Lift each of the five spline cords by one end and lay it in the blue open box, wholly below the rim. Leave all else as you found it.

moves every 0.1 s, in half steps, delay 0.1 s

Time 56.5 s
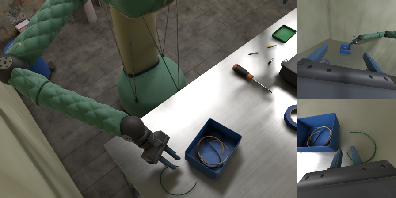C555 R509747343568565466455500411028e360687418 L627673460438507421422511562110e652729614

R501526503
hold
R499500502
R502502501
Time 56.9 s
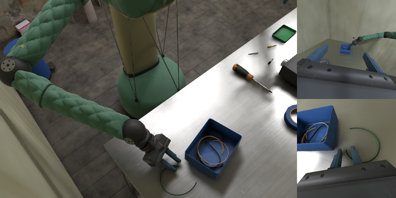C555 R509752344568565466455500411028e361689418 L627673460438507421422511562110e652729614

L499498502
R500498500
hold
R499496502
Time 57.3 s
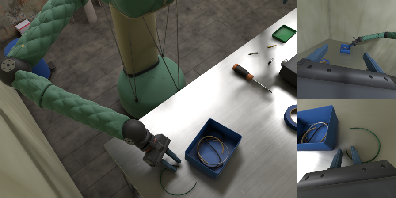C555 R510753343568565466455500411028e362690418 L627673460438507421422511562110e652729614

R499496504500500500472
hold
R499498502
hold
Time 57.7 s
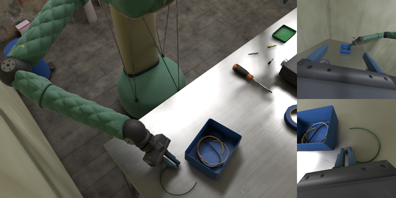C555 R510753344568565466455500411002e362690418 L627673460438507421422511562110e652729614

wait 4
R497486495500502500500
R496472486
R495454475500504500500
R494440467500508500500
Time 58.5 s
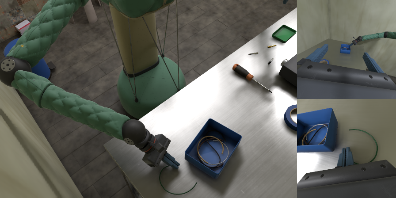C555 R509751342567565465454500411002e362689418 L627673460438507421422511562110e652729614

R495422458500510500500
R494406454498512499500
R497394459498512499500e520470483
R498392468500514500500e520466483
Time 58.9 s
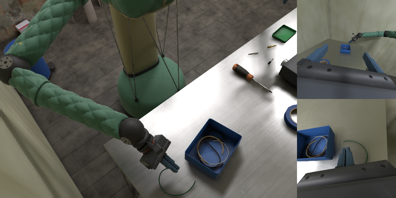C555 R508734332565565460448500415002e363683416 L627673460438507421422511562110e652729614

R504388480500516500500e523466482
R512392496500518500500
R522396511500520500500
R530400525500524500500
